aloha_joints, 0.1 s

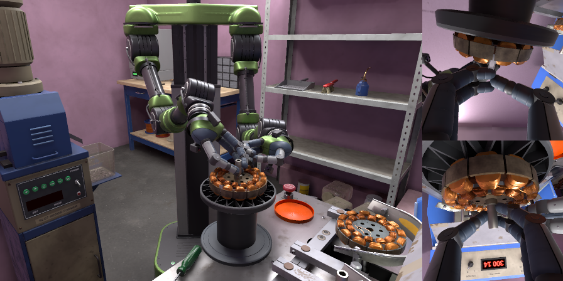R joints -24 44 78 -21 -63 -97, 797 113 202, 51 61 -61, -77 64 0, 8, tips 0 -14 145, 12 13 147, -12 9 147. L joints 3 17 101 9 -30 -95, 763 152 206, 75 -66 0, 66 75 -7, 0, tips 0 6 129, 12 -5 130, -12 -4 130. Torso joints 596. Camera 1413 36 480, -94 3 -33, 3 100 0
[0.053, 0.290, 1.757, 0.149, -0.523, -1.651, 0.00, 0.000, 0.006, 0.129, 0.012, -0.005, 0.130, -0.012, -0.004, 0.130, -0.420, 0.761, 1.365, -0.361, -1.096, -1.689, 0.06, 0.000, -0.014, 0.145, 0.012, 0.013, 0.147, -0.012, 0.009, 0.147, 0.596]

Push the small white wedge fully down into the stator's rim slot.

[0.101, 0.313, 1.726, 0.449, -0.542, -1.926, 0.00, 0.000, 0.004, 0.129, 0.012, -0.003, 0.130, -0.012, -0.002, 0.129, -0.423, 0.759, 1.369, -0.362, -1.097, -1.688, 0.00, 0.000, -0.006, 0.142, 0.012, 0.010, 0.147, -0.012, 0.007, 0.146, 0.596]
